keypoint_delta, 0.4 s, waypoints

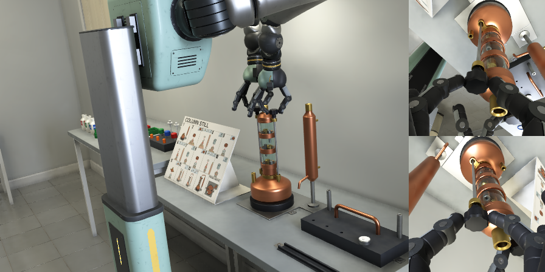R 201 310 1416, 0 98 20, -99 -3 16, 27, tips 0 -24 145, 23 78 145, 0 20 146, -23 81 144. L 154 309 1497, -7 98 -20, 98 4 -18, 27, tips 0 23 145, 23 -84 143, 0 -22 147, -23 -78 145. Base. Camera 674, -3 26 97, 99 11 0

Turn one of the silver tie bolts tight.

R520500510452501522469500438t500499500i500500500m500501499r500501500 L477500498536501546550500463t500501499i500498499m500501499r500497499 B500500500
